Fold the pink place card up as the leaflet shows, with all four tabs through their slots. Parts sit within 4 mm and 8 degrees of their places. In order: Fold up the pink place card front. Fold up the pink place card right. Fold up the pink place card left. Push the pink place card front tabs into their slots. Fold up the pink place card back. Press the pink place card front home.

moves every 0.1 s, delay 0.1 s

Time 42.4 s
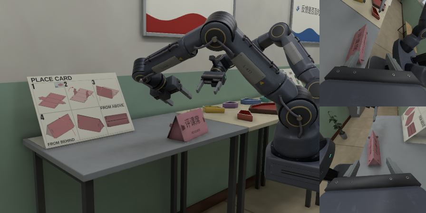C510 R554548617455557431417500555080e641480619 L521548557564554555577461450080e542485482

done
